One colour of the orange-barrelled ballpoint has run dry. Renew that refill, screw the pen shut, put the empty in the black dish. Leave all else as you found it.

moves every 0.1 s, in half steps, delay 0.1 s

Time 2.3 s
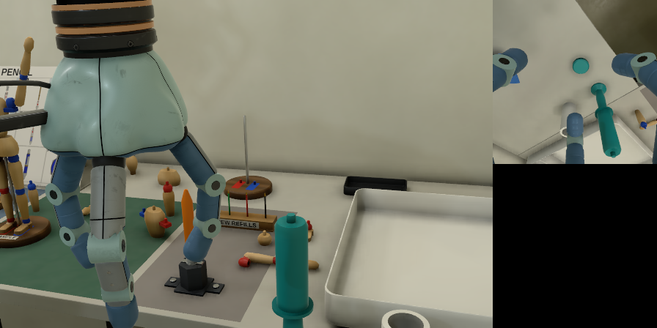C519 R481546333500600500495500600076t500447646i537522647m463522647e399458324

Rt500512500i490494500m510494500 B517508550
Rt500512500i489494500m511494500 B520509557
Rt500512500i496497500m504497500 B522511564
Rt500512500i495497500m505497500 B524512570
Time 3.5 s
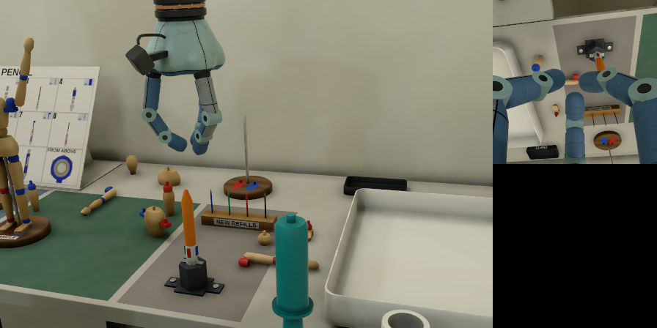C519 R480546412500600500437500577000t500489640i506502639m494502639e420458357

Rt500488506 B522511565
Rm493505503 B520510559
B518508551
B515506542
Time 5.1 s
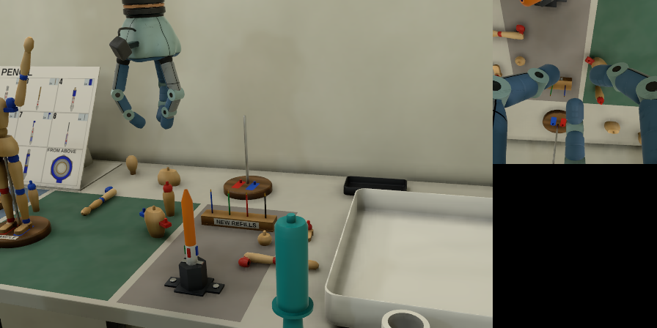C519 R466547442500600500431500572031t500476647i520512646m479512647e422457372

R510516484500588500500
R509516485500588500500
R509516485500588500500
R509516485500588500500
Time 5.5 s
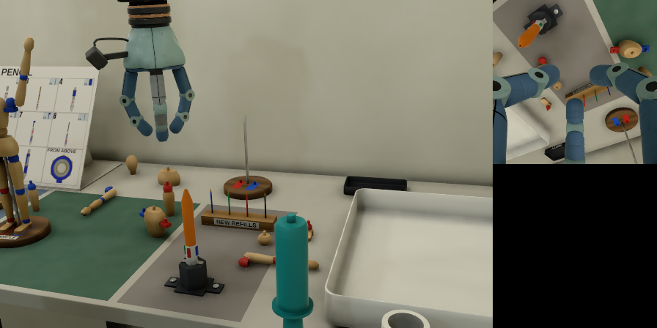C519 R468550438500600500488500599031t500476647i520512646m479512647e422457371

R509516485500588500500
R510516484499588498500
R511516486499588498500
R510516484500590500500
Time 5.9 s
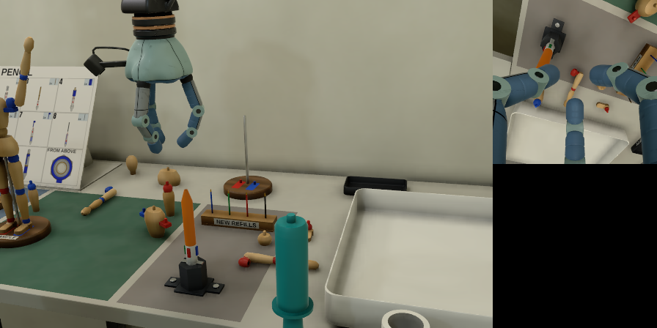C519 R470554434500600500559500581031t500476647i520512646m479512647e422457372

R509516485500588500500
R510514484500584500500
R512512483500578500500
R510508484500558500500
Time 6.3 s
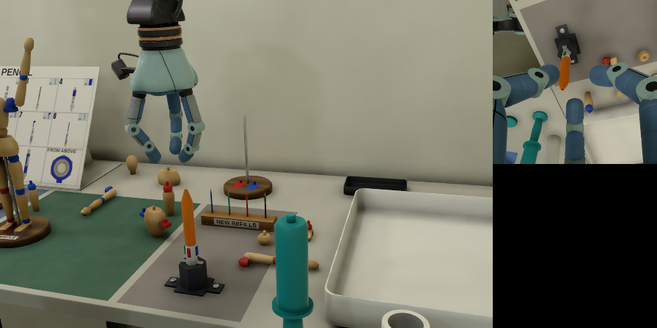C519 R472557432500600500593500536031t500476647i520512646m479512647e422457372

R509504485500538500500
R505502491500518500500
hold
hold
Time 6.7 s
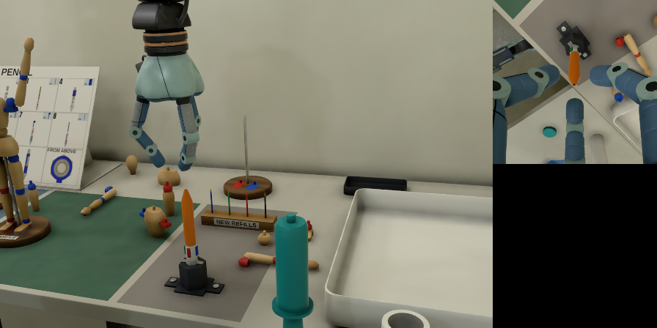C519 R474558429499600500600501505031t500476647i520512646m479512647e422457371

R507518489
R514538479502500499500
R512562483
R506576492
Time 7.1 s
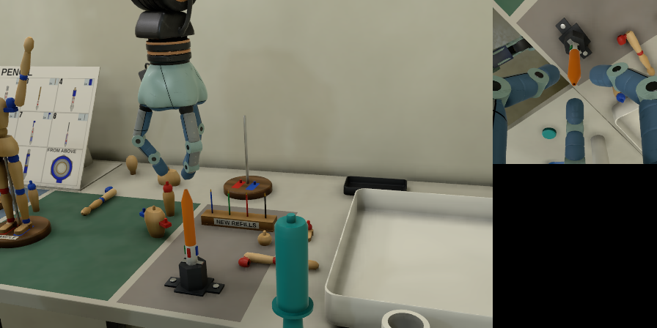C519 R475562426500600500600500505031t500476647i520512646m479512647e423457372

R503574497
R502560499t500506500i496498500m504497500
R499540498
R499524498t500506500i496498500m505497500
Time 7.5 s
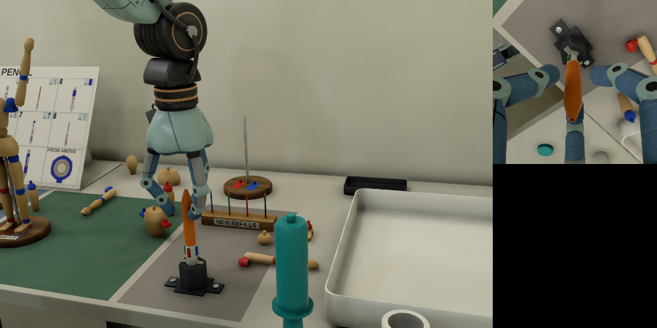C519 R477577425500600500600500505030t500477647i520512646m480512647e429460378

R500512500t500506499i496497500m500500499
Rt500506499i496497500
Rt500505500i496497500
Rt500504500i496498500
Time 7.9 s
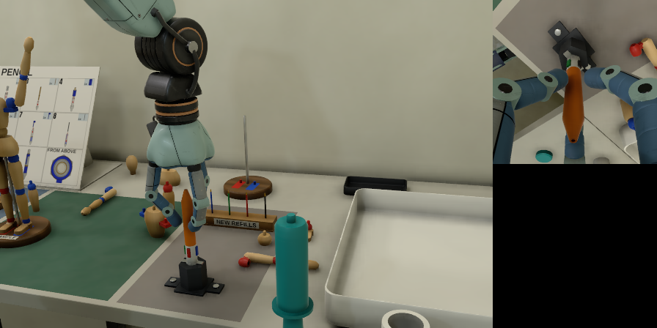C519 R476581425500600501600500505019t500486646i514508646m481511646e430461379

Rt500504500i496498500
Rt500505500i496498500m500501500
Rt500499500i496497500
Rt500499500i496497500
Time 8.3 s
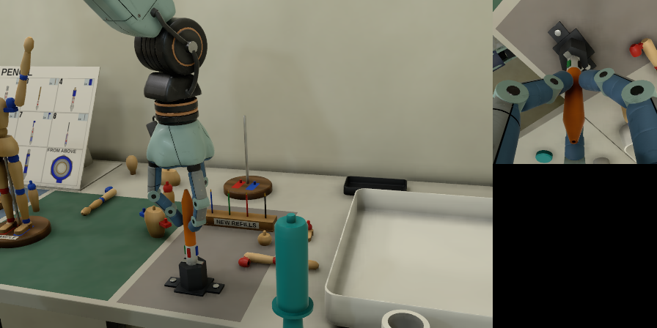C519 R476581425500600501600500505014t500490647i510506647m480512646e430461379

R501500502500492500500i496497500
R500500500500456500500i495497500
R499500498500416500500t500505498i494497497m506497498
R499500498500398500500t500512494i486492490m514491493
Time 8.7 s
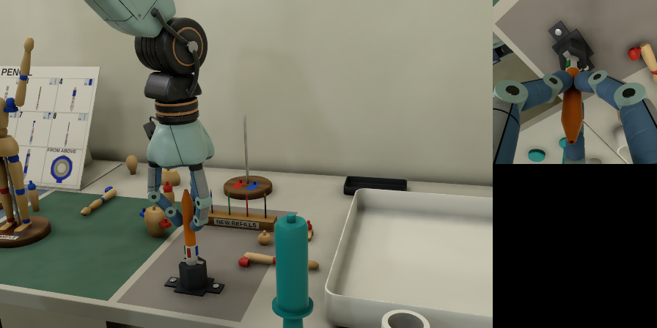C519 R476581425500600501596500527012t500488647i507504648m480512646e430461379

R500502497500394500500t500520489i479487482m522487487
R500502497500394500500t500524484i474484476m527485482
R503500497499396498500t500524484m529486481
R507498497499394498500i478485479m530487481
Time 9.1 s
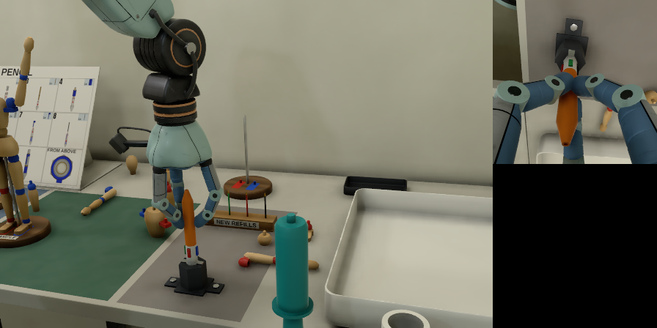C519 R475581425500600501557500582006t500491646i502502644m481508645e430461379

R509498498500392500500
R511500501502394499500t500522485i478486480
R511500504502392499500
R512498508502392499500i477490481m524483483
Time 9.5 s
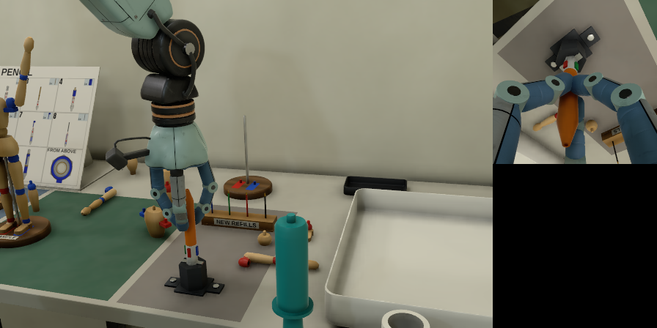C519 R475581423499600500482500598004t500491645i504499644m486511644e430461379

R512498511502394499500t500523485i476494482m516480486
R510498512502394499500i474492479m516482485
R509498514502394499500
R507500515503394500500
